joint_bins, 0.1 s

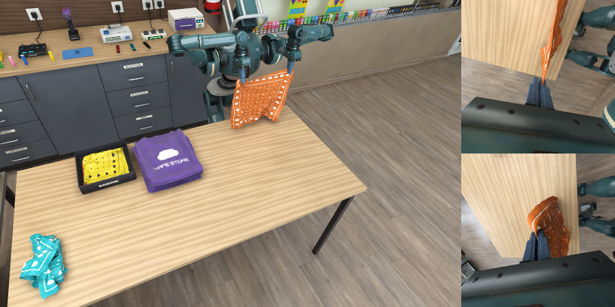R joints 140 43 -97 124 -61 90 172, 331 -134 339, 28 0 -96, -96 3 -28, 3. L joints 129 46 -89 119 122 -100 -14, 330 157 338, 11 0 -99, -99 0 -11, 2. Torso joints 353. Base. Camera 1435 -766 1102, -61 33 -72, 42 90 6

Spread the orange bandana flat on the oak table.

123 128 124 126 122 124 129 0 122 126 125 123 124 129 124 0 128 128 128 128
